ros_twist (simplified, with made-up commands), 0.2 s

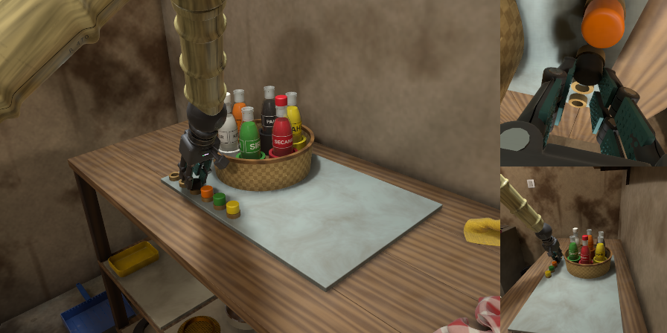R 741 94 57, 10 49 -87, -98 19 -1, 28. Camera 142 -732 581, 62 64 -45, 69 -72 -6

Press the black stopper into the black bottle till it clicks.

twist: {linear: {x: -0.002, y: 0.003, z: 0.150}, angular: {x: 0.00, y: 0.00, z: 0.00}}
gripper: {position: 0.000}
